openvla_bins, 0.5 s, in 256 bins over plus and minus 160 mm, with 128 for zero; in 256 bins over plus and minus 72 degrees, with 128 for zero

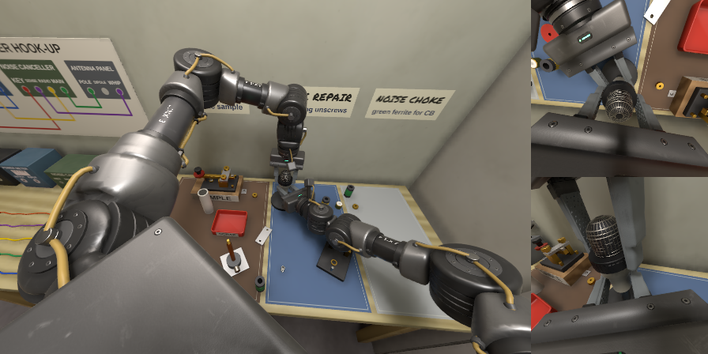R 72 40 724, -44 -41 80, 89 -31 33, 33. L 73 8 689, 0 72 69, -98 -13 14, 54. Base. Head 39 44. Camera 614, 0 -72 -69

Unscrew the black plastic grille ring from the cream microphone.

128 128 128 128 128 128 0 128 128 127 128 67 70 103 128 128 128 128 128
